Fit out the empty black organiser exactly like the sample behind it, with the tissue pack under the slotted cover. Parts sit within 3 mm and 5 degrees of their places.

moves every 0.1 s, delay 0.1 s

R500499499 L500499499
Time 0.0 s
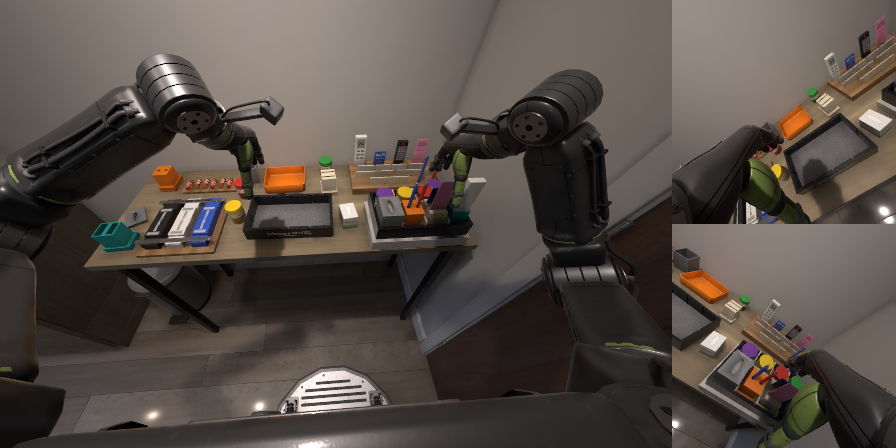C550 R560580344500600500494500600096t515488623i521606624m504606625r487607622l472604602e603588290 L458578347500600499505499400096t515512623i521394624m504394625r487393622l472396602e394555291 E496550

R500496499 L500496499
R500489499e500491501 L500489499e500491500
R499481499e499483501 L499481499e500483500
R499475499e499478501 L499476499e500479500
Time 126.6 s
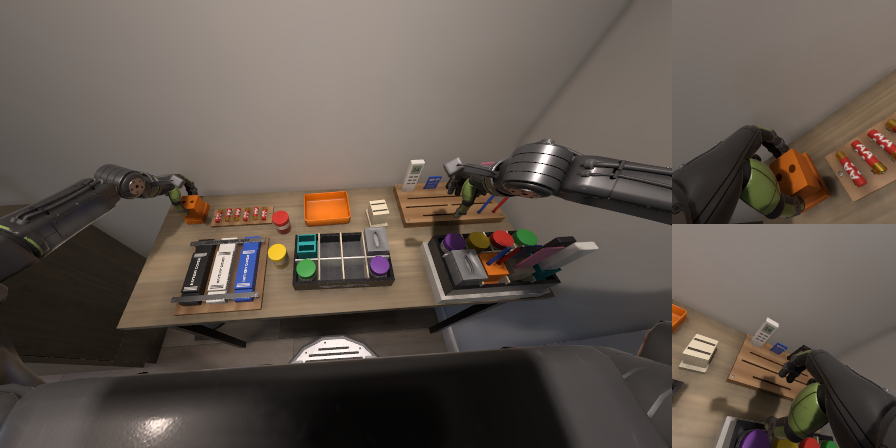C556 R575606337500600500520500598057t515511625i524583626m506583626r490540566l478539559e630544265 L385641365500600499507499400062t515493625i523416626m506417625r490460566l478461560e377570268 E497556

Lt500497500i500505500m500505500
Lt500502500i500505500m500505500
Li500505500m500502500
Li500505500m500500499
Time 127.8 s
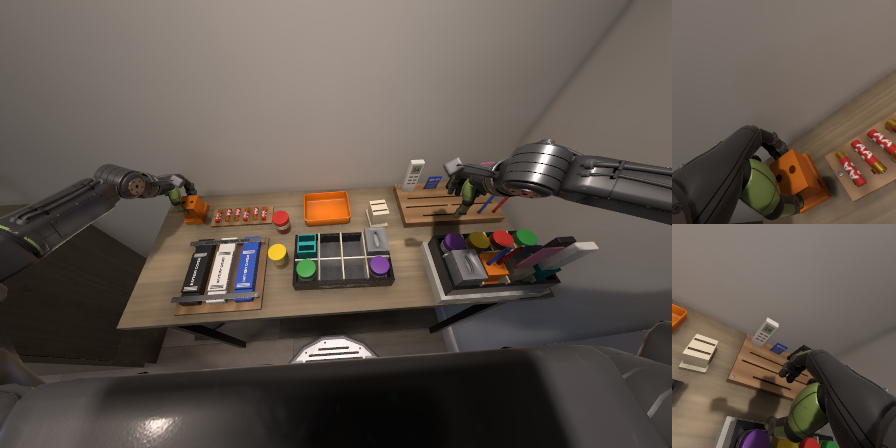C556 R575606337500600500520500598057t515511625i524583626m506583626r490540566l478539559e630544264 L385641365500600499507499400051t515491624i523426625m506425625r490460563l479461557e377570268 E497556

L507462497r500500497l500500498
L514456495t502477497m499511497r500499497l500500498
L524457492
L535463489r500499498l500499498e496486496
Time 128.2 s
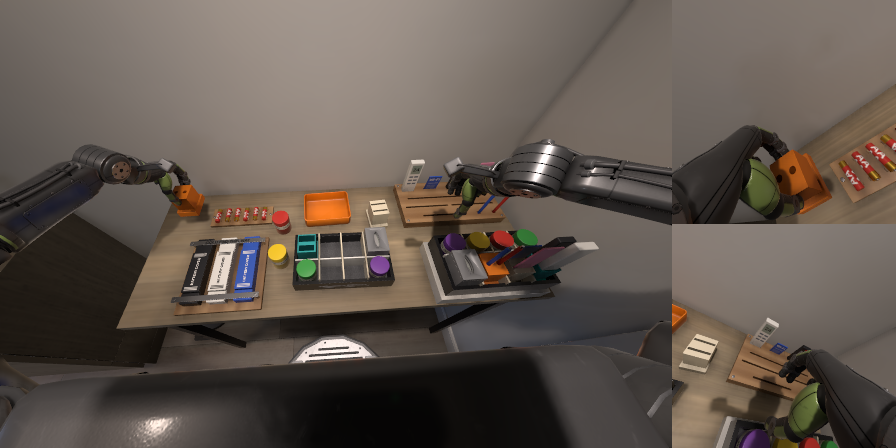C556 R575606337500600500520500598057t515511625i524583626m506583626r490540566l478539559e630544264 L388626364500600499507499400050t515492625i524427625m507426625r490460559l479460554e375565265 E497556

L543474487
L547484486500501500500
L550491485r500499499l500499499
L551496485
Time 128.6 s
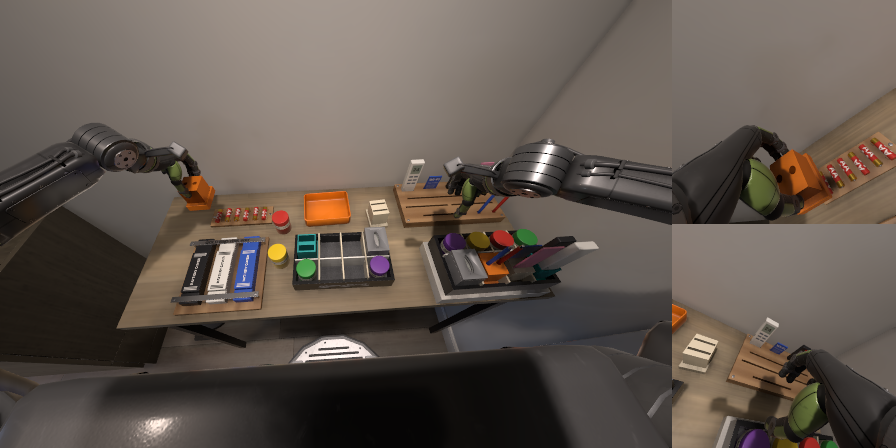C556 R575606337500600500520500598057t515511625i524583626m506583626r490540566l478539559e630544265 L406613359500600500507500400050t515492624i524426625m506426625r490459557l478459552e374561265 E497556

L552498484
L551498484499501499500r499499499e510503518
L550497485e512502521
L551497485500501500500e515504524
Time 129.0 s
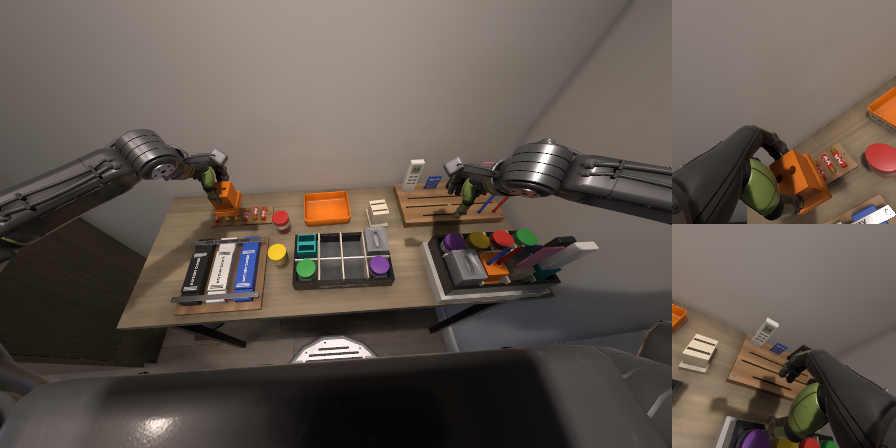C556 R575606337500600500520500598057t515511625i524583626m506583626r490540566l478539559e630544265 L425613353500600500506500400050t515492624i524426625m506426625r490458557l478458551e377563270 E497556

L552498484
L551498484
L550498484499501500500
L550497484
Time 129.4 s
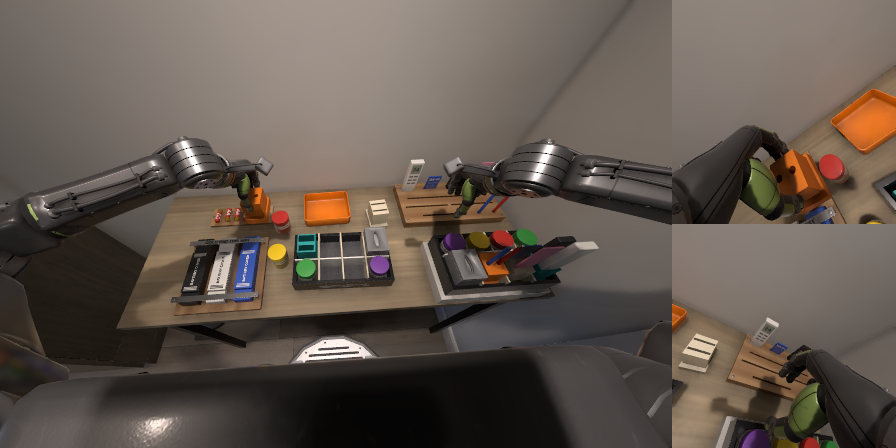C556 R575606337500600500520500598057t515511625i524583626m506583626r490540566l478539559e630544265 L450612345500600500506500400050t515492624i524426625m506426625r490457556l478458551e384566281 E497556

L550497484e533505531
L550498484e536504530
L551498484e540505529
L550498485500501500500e544505527
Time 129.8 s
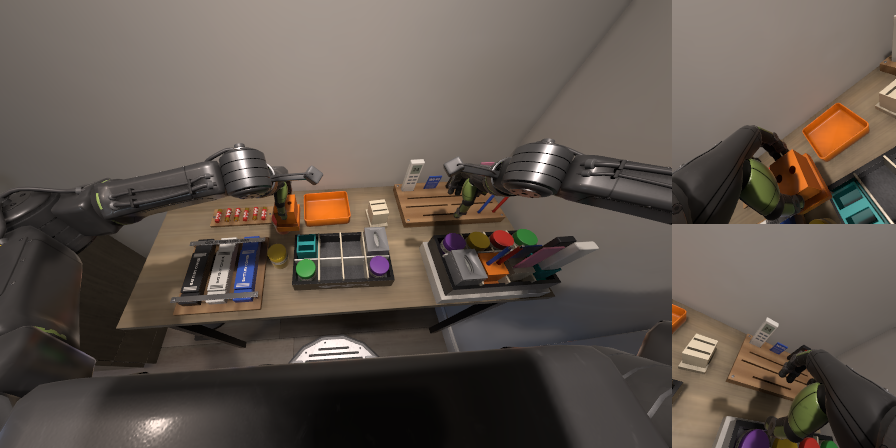C556 R575606337500600500520500598057t515511625i524583626m506583626r490540566l478539559e629544264 L473611338499600499505499400050t515492624i524426625m506426625r490457556l478458551e399568294 E497556

L549497485e547504524
L550497484e549504521
L550497484e550504517
L547498485e548494515
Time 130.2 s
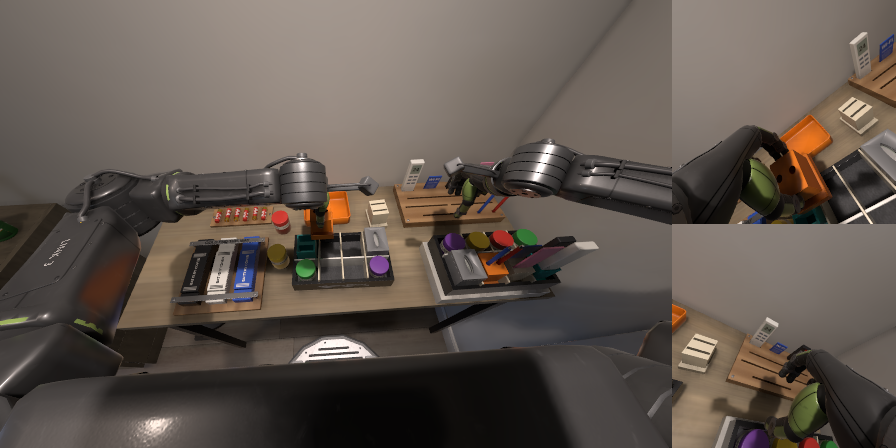C556 R575606337500600500520500598057t515511625i524583626m506583626r490540566l478539559e629544264 L495610331499600500504500400050t515492624i524426625m506426625r490457556l478458551e419570305 E497556

L543499486e543488512
L532504489500501500500e534496506
L515512494e516504501
L503513497
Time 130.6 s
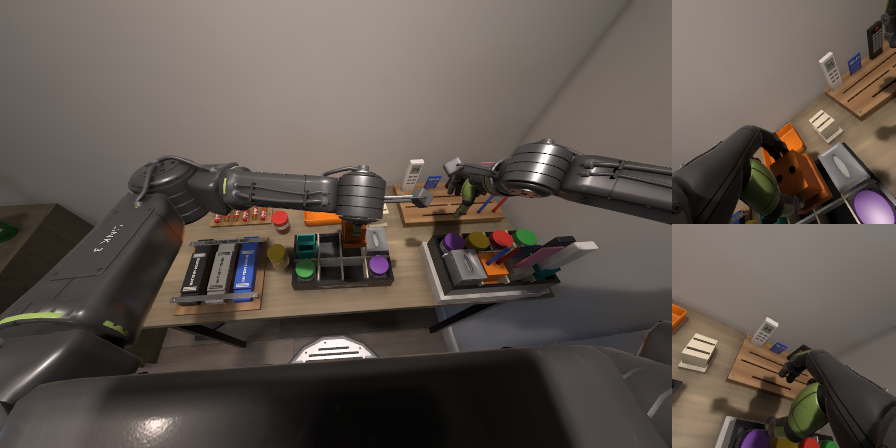C556 R575606337500600500520500598057t515511625i524583626m506583626r490540566l478539559e629544265 L514611326499600500504500400050t516492624i524426625m506426625r490457556l478458551e438568310 E497556

hold
L499500499
hold
Lt500477497
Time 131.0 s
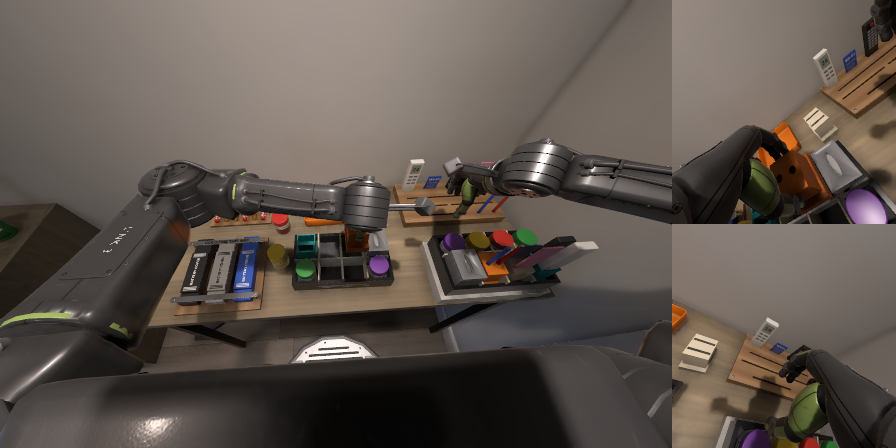C556 R575606337500600500520500598057t515511625i524583626m506583626r490540566l478539559e629544265 L515615325499600499503500400050t516492624i524426625m506426625r490457556l478458551e439570310 E497556

L498499500501500500500
L496502502
L495504502501500501500
L495504502501500501500
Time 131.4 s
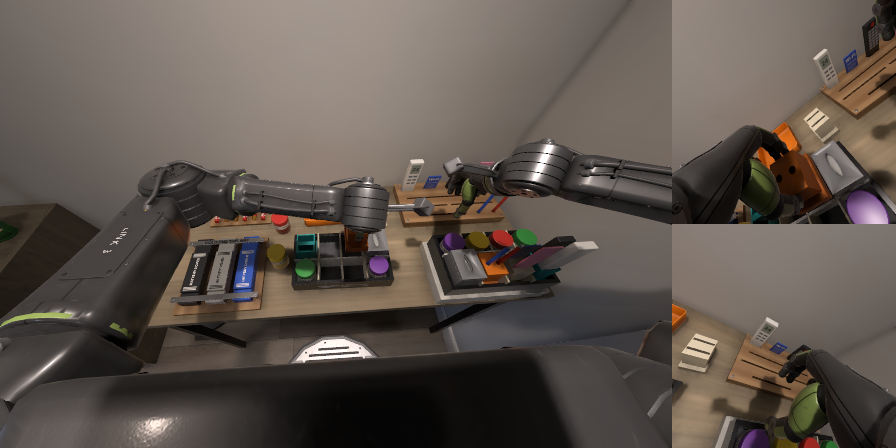C556 R575606337500600500520500598057t515511625i524583626m506583626r490540566l478539559e629544265 L515615326499600500503500400050t515492624i524426625m506426625r490457556l478458551e438570309 E497556

L496506502
L498511501
L499514499
L499513499
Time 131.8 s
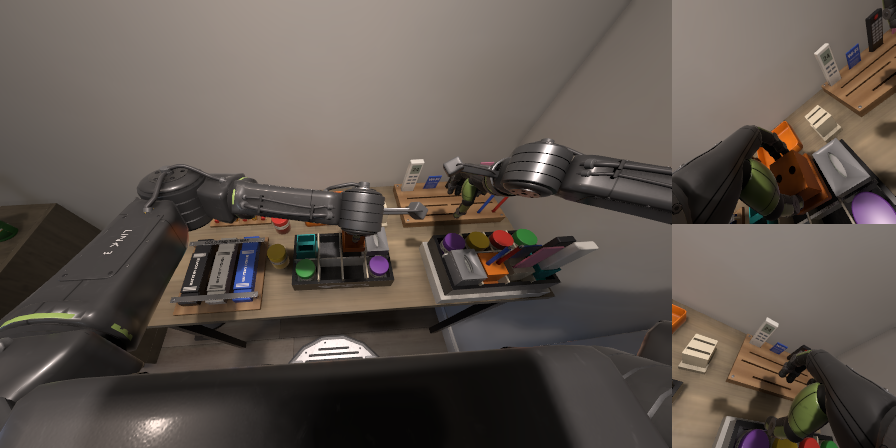C556 R575606337500600500520500598057t515511625i524583626m506583626r490540566l478539559e629544265 L513620327498600501503501400050t515492624i524427625m506426625r490457556l478458551e437572309 E497556

L499511499
L499509499
L499505499
hold
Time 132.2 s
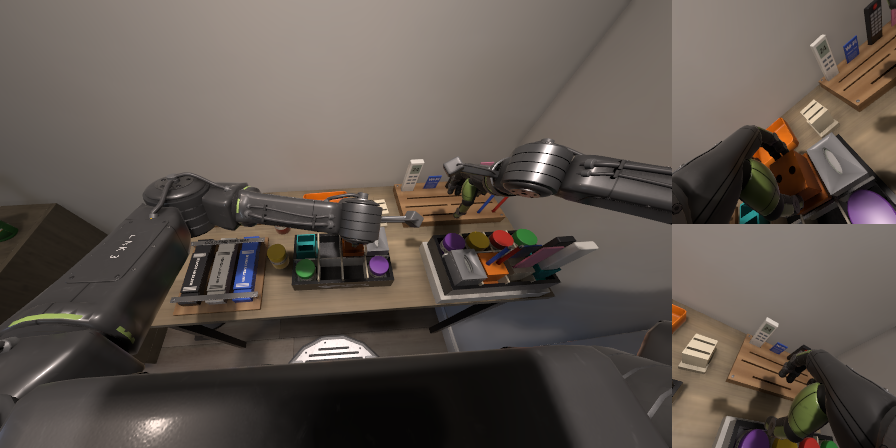C556 R575606337500600500520500598057t515511625i524583626m506583626r490540566l478539559e629544265 L513625327498600501503501400050t515492624i524427625m506426625r490457556l478458551e437575308 E497556

hold
Lt502476497m500511496
hold
hold
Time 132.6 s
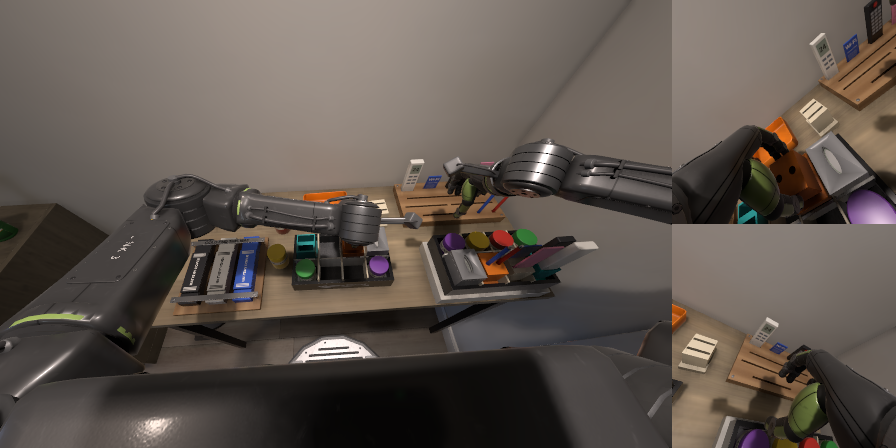C556 R575606337500600500520500598057t515511625i524583626m506583626r490540566l478539559e629544265 L513626327498600501503501400050t515492624i524427625m506426625r490457556l478458551e437575308 E497556

hold
L498499499
hold
hold
hold
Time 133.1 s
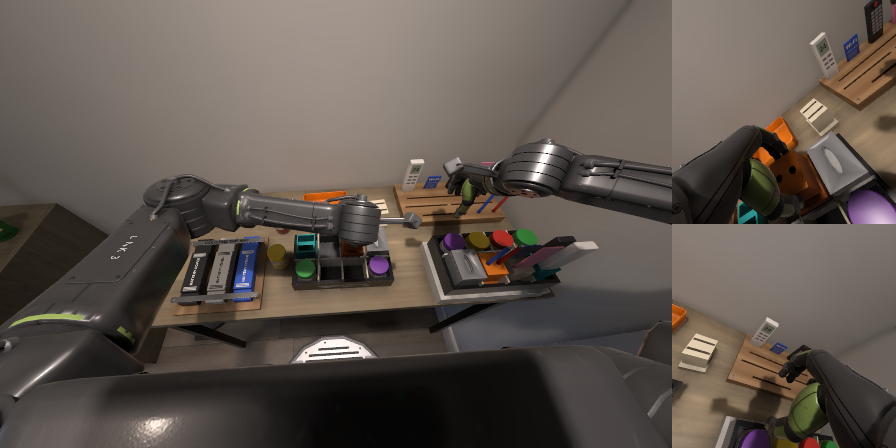C556 R575606337500600500520500598057t515511625i524583626m506583626r490540566l478539559e629544265 L513626327498600501503501400050t515492624i524427625m506426625r490457556l478458551e437575308 E497556

L499504499
L499510498500499499500
L499516499
L499519500e501506498
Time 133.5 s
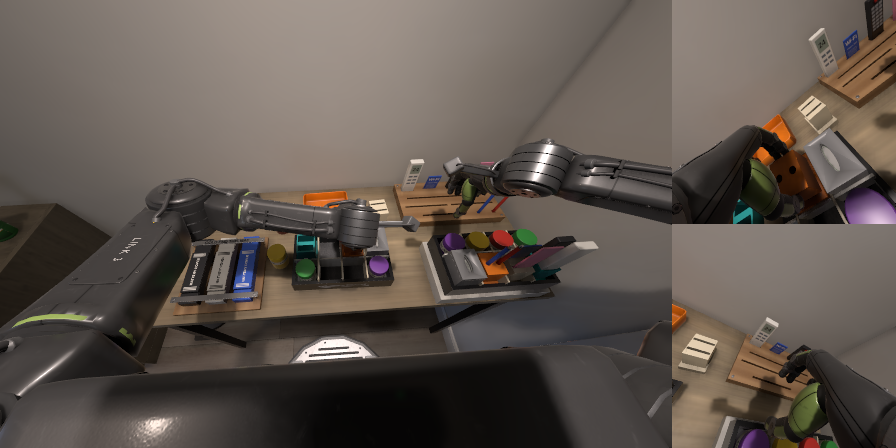C556 R575606337500600500520500598057t515511625i524583626m506583626r490540566l478539559e629544265 L513629327499600501504501400050t515492624i524427625m506426625r490457556l478458551e437577307 E497556

L499518499
L500513499
L499507499
L499501499
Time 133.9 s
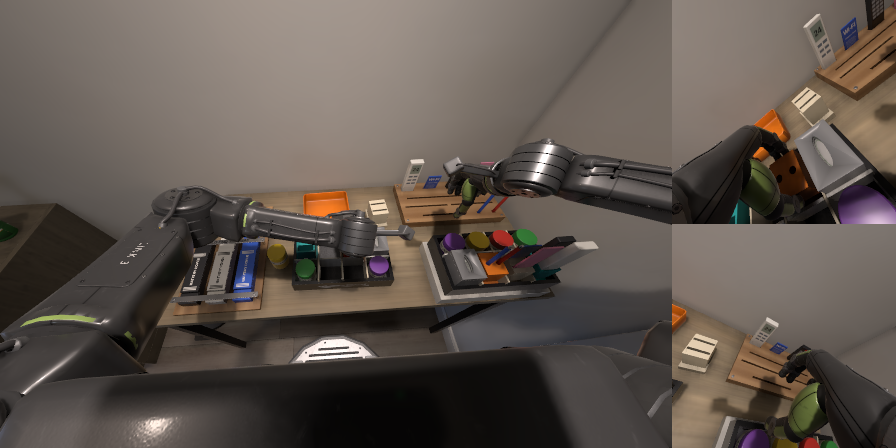C556 R575606337500600500520500598057t515511625i524583626m506583626r490540566l478539559e629544265 L513637327499600501504501400050t515492624i524427625m506426625r490457556l478458551e437580306 E497556

hold
hold
R490497504500498500500t500493500i500507500m500508500 Lt501488500i499506499m500506499
R480497509500496500500 Lt501500500i500501500m500501500
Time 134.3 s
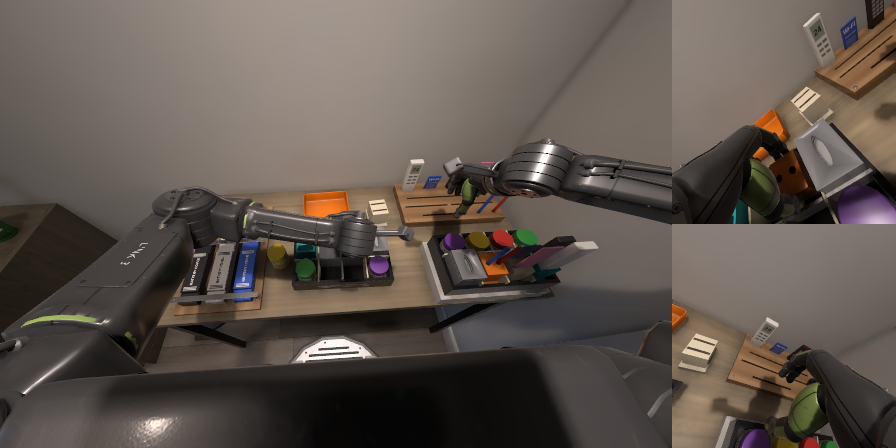C556 R574606337500600500520500598057t515511625i524583626m506583626r490540566l478539559e629544265 L513637327499600501504501400050t515492624i524427625m506426625r490457556l478458551e437581306 E497556

R470504515500493500500i500506500e483487532 Lt500502500i500498500m500498500
R461513520500490500500 L499496499t500504500i500496500m500496500
R457518522500489500500 L499487499t499505500i500487500m500488500r500501502l500501501
R456519521500489500500t500499500 L497478499t499504500i500489500r501503503l500501503
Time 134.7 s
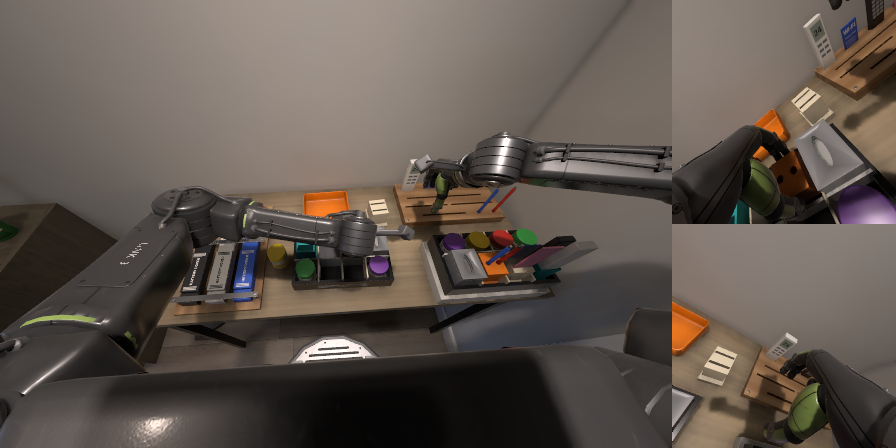C556 R563609344500600500510500600071t515504625i524590626m506591626r490540566l478539559e622539278 L513637327499600501504501400056t516495624i524424626m506424625r490457556l478458551e437580306 E497556

R456519522501489500500 L484476499500498500500t500498500i500493500m500493500r500502506
R457520521501490501500 L470477498500497500500t500494500r500501504l501501506e473487500
R462524518501491501500 L457480498500497500500r500500503e461486496
R470528515501493500500 L449483499500496500500r500500502l501501504e454488491
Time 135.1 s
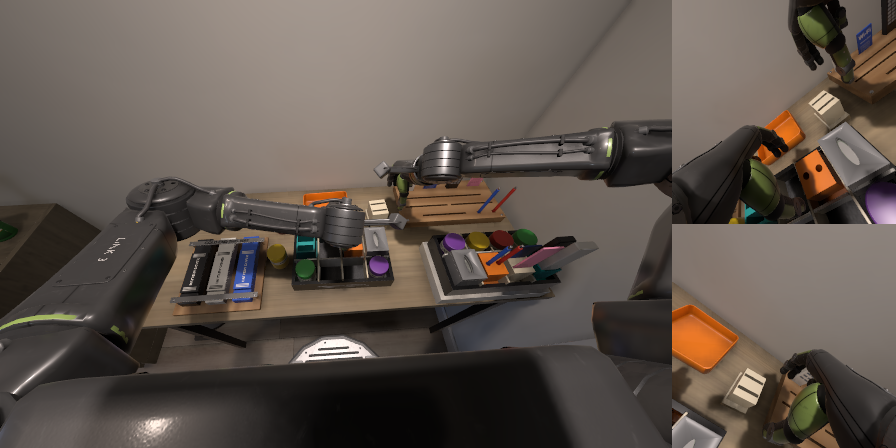C556 R541619355500600500491500600072t515503625i524590626m506591626r490540566l478539559e608541295 L504626327499600501507501400065t515494625i524414626m507414625r490460562l478460556e431576307 E497556

R483528508501496500500 L447485498499495500500r500500502l500501502e452489486
R494524502 L447485498500496500500r500500502e451487482
R500513499 L448485499500496500500r500500502l500500501e451485478
L447485498499495500500r500500502
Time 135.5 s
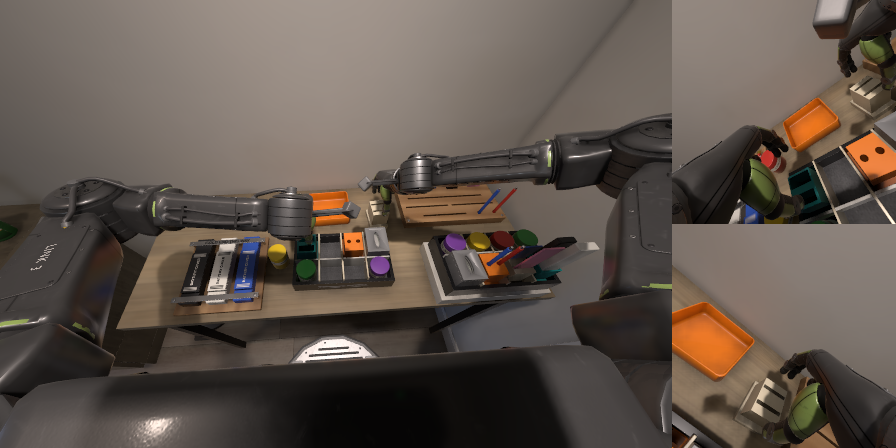C556 R536631358501600501486500599072t515503625i524590626m506591626r490540566l478539559e601547303 L481620327499600501513501401063t515493625i524414626m507414625r490460564l478461559e410570301 E497556

L447484499500495500500
L446485499500496500500
L447485499500496500500e460484461
L447485499500496500500e464482458
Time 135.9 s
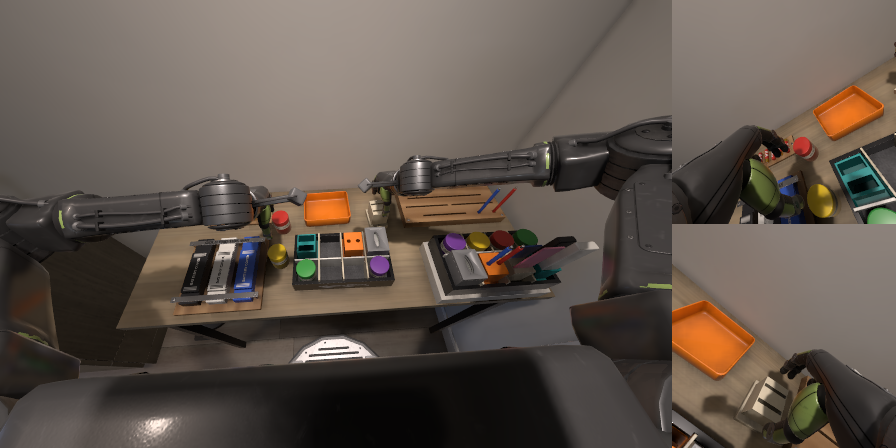C556 R536631358500600501486499599072t515503625i524590626m506591626r490540566l478539559e601548303 L457613327500600501520501402063t515492624i524414626m507414625r490460566l478461560e389564287 E497556

L448486499500496500500
L447485499500495500500
L449485499500495500500
L452486499500496500500
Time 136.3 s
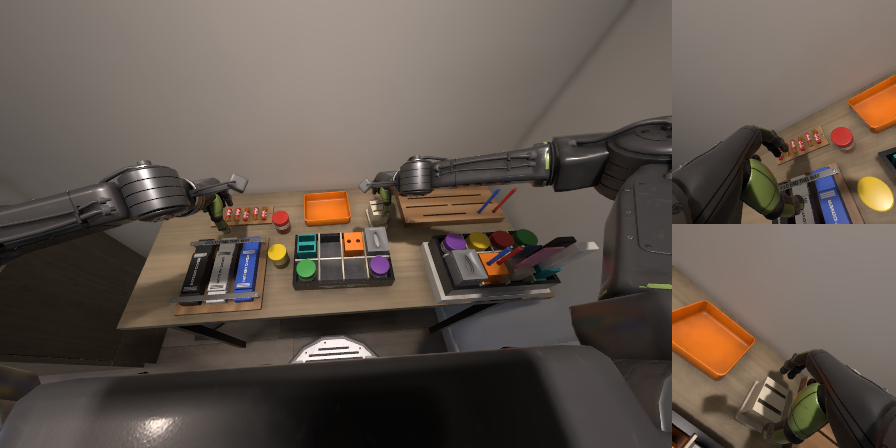C556 R536632359500600501486499599072t515503625i524590626m506591626r490540566l478539559e601548303 L434608328500600500527500404063t515492624i524414626m507414625r490460566l478461560e375558267 E497556

L464495499500497501500
L476503499
L489503499500499500500
L498500499
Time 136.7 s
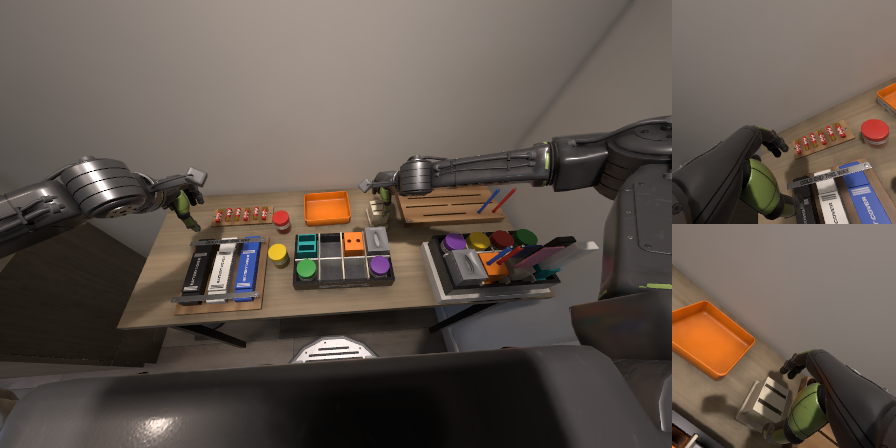C556 R536631359500600501486499599072t515503625i524590626m506591626r490540566l478539559e601548303 L420606328500600500531500405063t515492624i524414626m507414625r490460566l478461560e369555253 E497556

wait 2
L501499499
hold
L502499499
hold
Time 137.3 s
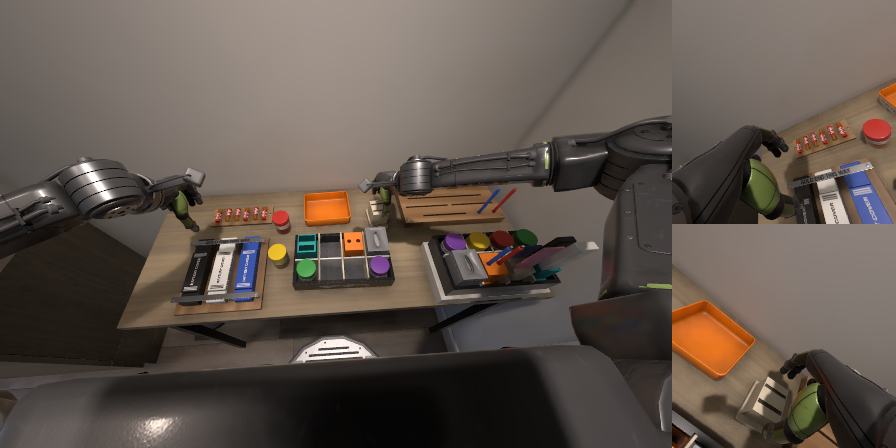C556 R536631359500600501486499599072t515503625i524590626m506591626r490540566l478539559e601548303 L420607328500600500531500405063t515492624i524414626m507414625r490460566l478461560e369555252 E497556

L502499500
hold
L501499499
hold
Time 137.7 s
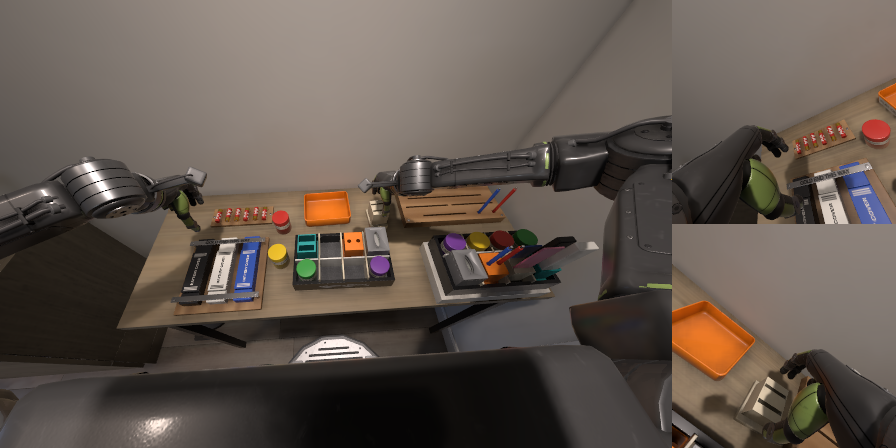C556 R536631359500600501486499599072t515503625i524590626m506591626r490540566l478539559e601548303 L420607328500600500531500405063t515492624i524414626m507414625r490460566l478461560e369555253 E497556

R500504499
R500511498
R500516498
R501516499
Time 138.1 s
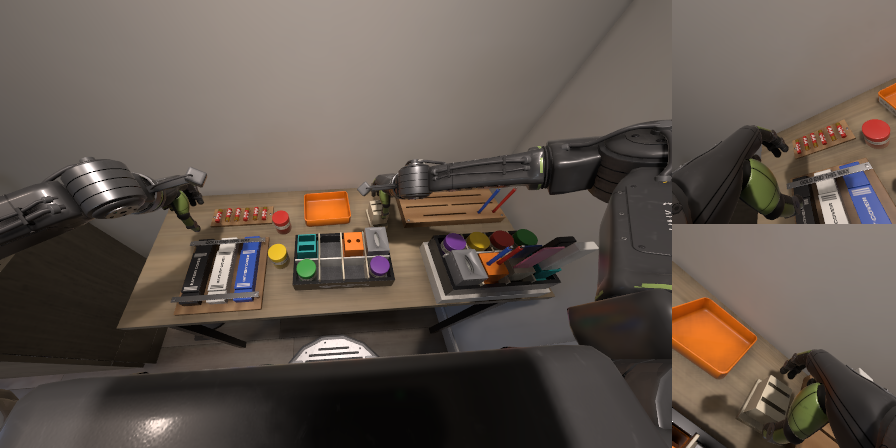C556 R536635358500600501486499599072t515503625i524590626m506591626r490540566l478539559e601550303 L420607328500600500531500405063t515492624i524414626m507414625r490460566l478461560e369555253 E497556

R501511500
R501504499
hold
hold
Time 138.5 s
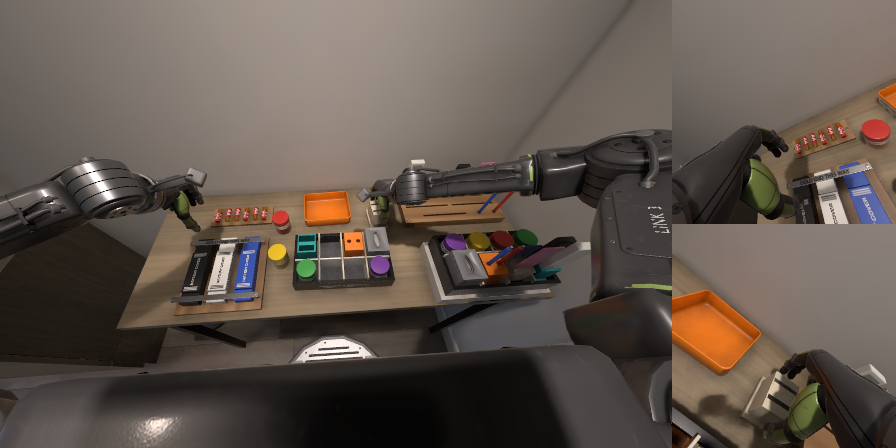C556 R536639359500600501486499599072t515503625i524590626m506591626r490540566l478539559e600554304 L420607328500600500531500405063t515492624i524414626m507414625r490460566l478461560e369555253 E497556

hold
Rt500504500i500496500m500495500
hold
Rt500504500i500496500m500495500
Rt500504500i500496500m500495500
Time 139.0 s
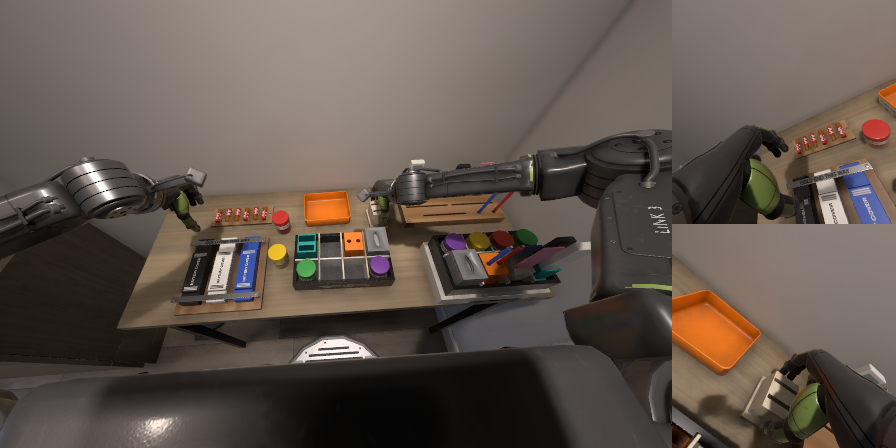C556 R536639358500600501486499599065t515506625i524587626m506586626r490540566l478539559e600554304 L420607328500600500531500405063t515492624i524414626m507414625r490460566l478461560e369555253 E497556

Rt500504500i500496500m500495500
Rt500504500i500496500m500495500
Rt500504500i500495500m500495500
Rt500504500i500495500m500500499
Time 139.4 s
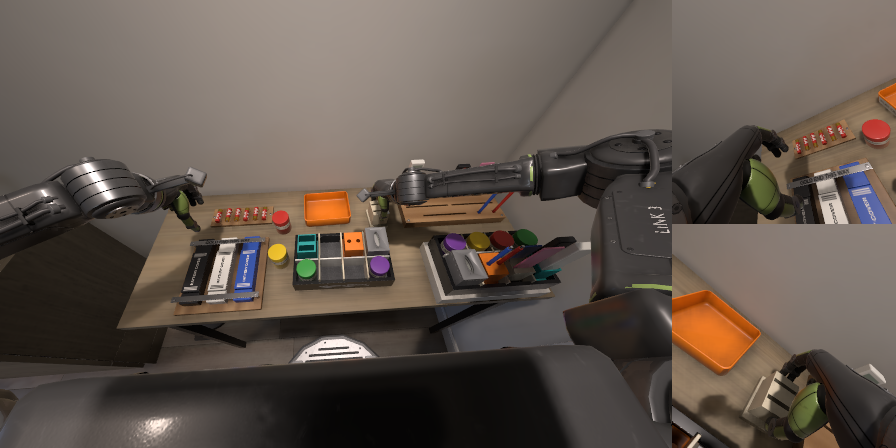C556 R536639358500600501486499599056t515510625i524582626m506581626r490540566l478539559e600554304 L420607328500600500531500405063t515492624i524414626m507414625r490460566l478461560e369555253 E497556

Rt500504500i500495500
Rt500503500i500499500m500497500
Rt501512499i499495499m500492499r500500498l501501499
Rt501520497i499491498m500489498r500500497l501501497
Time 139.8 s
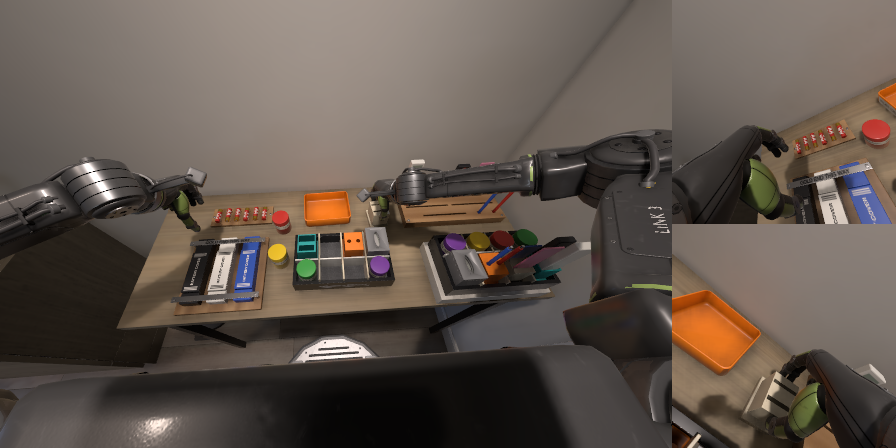C556 R536639358500600501486499599053t515511625i524580626m506580625r490540566l478539559e600554304 L420607328500600500531500405063t515492624i524414626m507414625r490460566l478461560e369555253 E497556

R501498499t501522496i499489498m500489497
R500490499t501523496i499488498m500488497r500500497e500491501
R500479499r500500497l500500498e501485499
R497467497i499488499l500500498e503480498 Le500497502
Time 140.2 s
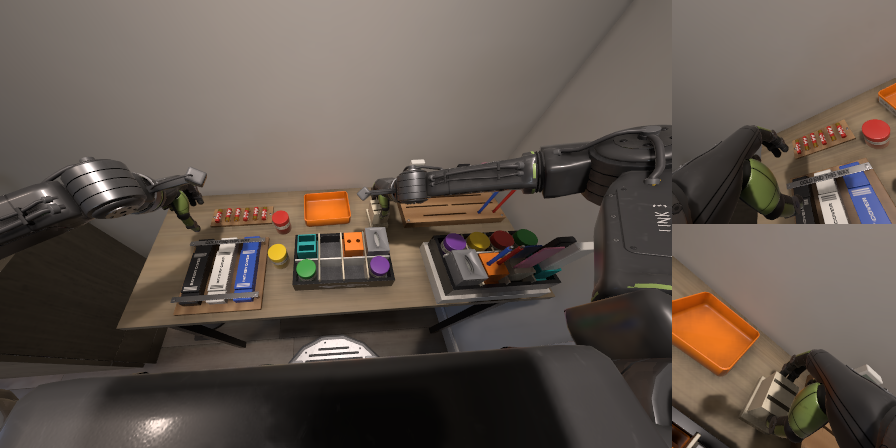C556 R536636358500600501486499599051t515513624i524579625m506579625r490540562l479540556e600552304 L420607328500600500531500405063t515492624i524414626m507414625r490460566l478461560e369555253 E497556

R494459493r500500497l500501498e502477497
R486456487500501500500e498476499
R478460480r500501497l500501498e493479502
R470469474500502500500e483483508
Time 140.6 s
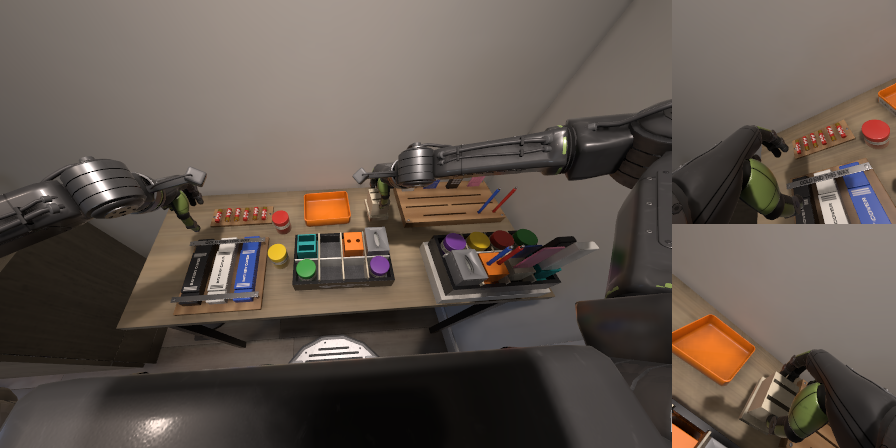C556 R531619354500600501487499599051t515513624i524578626m506579625r490540559l479541554e601543303 L420606328500600500531500405063t515492624i524414626m507414625r490460566l478461560e369555253 E497556

R465480470500503500500e475488513
R462489467500503500500t502523496r500501498l500501498
R462495466500503500500
R461498465500503500500
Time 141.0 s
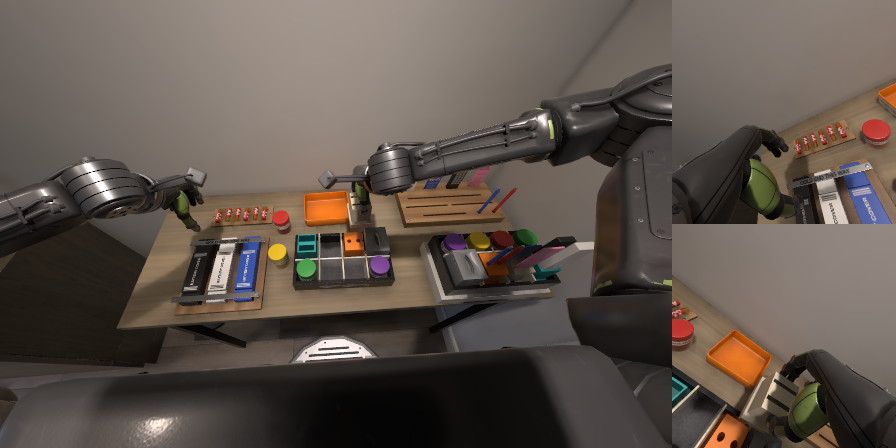C556 R515612341500600501492499600051t515513624i524578626m506579625r490541557l478542552e592537308 L420607328500600500531500405063t515492624i524414626m507414625r490460566l478461560e369555253 E497556

R462501466r499502499e456502516
R468509471500502500500e458505513
R476516477500502500500
R487520487499501500500
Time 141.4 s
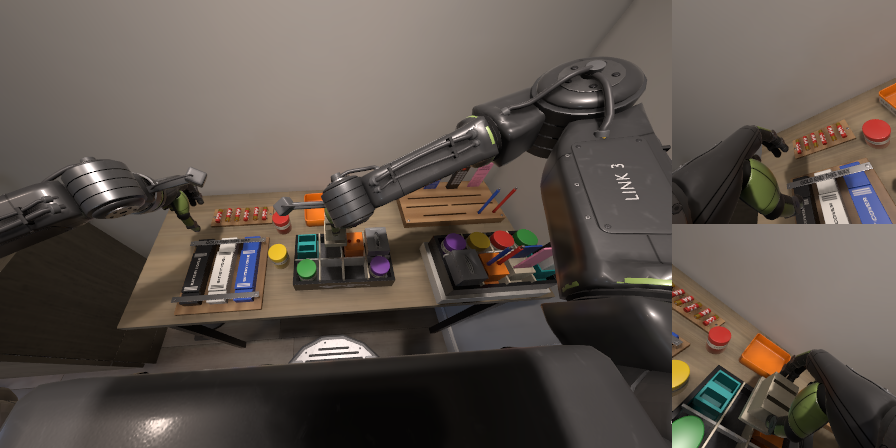C556 R499615328501600502495499600051t515513624i524578626m506579625r490543556l478542551e573539315 L420607328500600500531500405063t515492624i524414626m507414625r490460566l478461560e370555253 E497556

R496518495
R501511499
hold
hold
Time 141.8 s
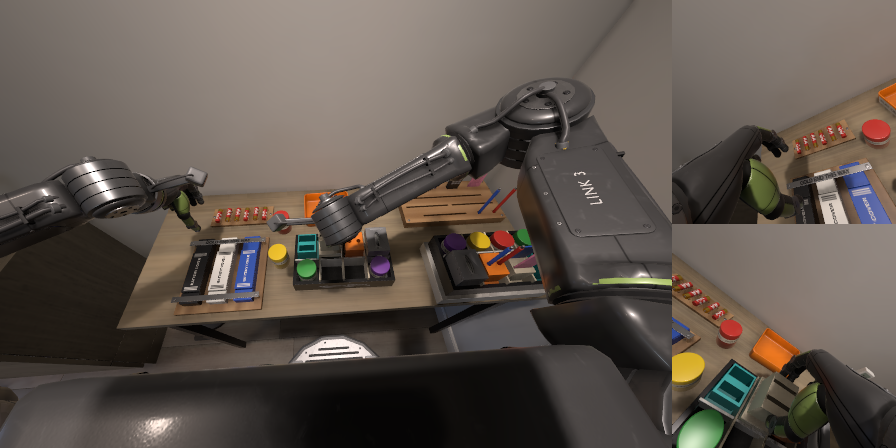C556 R497622326501600501496500600051t515513624i524578626m506579625r489543556l478542551e567545316 L420607328500600500531500405063t515492624i524414626m507414625r490460566l478461560e369555253 E497556

hold
R502500500501500501500
R504502501
R504503500500500501500
